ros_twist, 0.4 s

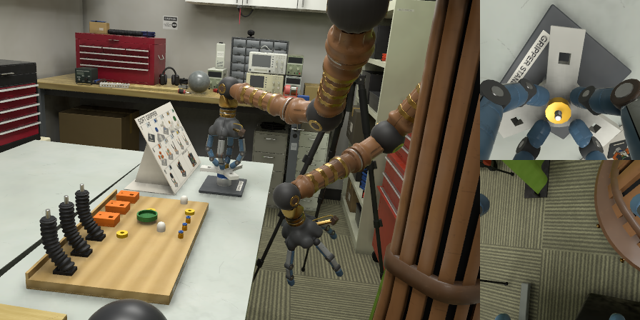R 360 17 620, 5 -52 -85, -13 84 -52, 195, tips 0 -110 179, 109 0 179, 0 109 179, -109 0 179. L 765 146 839, 0 0 -100, -72 70 0, 40, tips 0 29 179, 30 0 178, 0 -30 178, -29 0 179. Base. Camera -601 907 1311, 82 -50 -28, -50 -86 7

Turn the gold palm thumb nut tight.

right_twist: {linear: {x: 0.000, y: 0.000, z: 0.000}, angular: {x: 0.00, y: 0.00, z: 0.00}}
right_gripper: {position: 0.195}
right_thumb: {thumb_x: 0.000, thumb_y: 0.000, thumb_z: 0.000}
right_index: {index_x: 0.000, index_y: 0.000, index_z: 0.000}
right_middle: {middle_x: 0.000, middle_y: 0.000, middle_z: 0.000}
right_ring: {ring_x: 0.000, ring_y: 0.000, ring_z: 0.000}
left_twist: {linear: {x: 0.000, y: -0.001, z: 0.001}, angular: {x: -0.01, y: -0.01, z: 1.91}}
left_gripper: {position: 0.040}
left_thumb: {thumb_x: 0.000, thumb_y: 0.000, thumb_z: 0.000}
left_index: {index_x: 0.000, index_y: 0.000, index_z: 0.000}
left_middle: {middle_x: 0.000, middle_y: 0.000, middle_z: 0.000}
left_ring: {ring_x: 0.000, ring_y: 0.000, ring_z: 0.000}
cmd_vel: {linear: {x: 0.000, y: 0.000}, angular: {z: 0.000}}
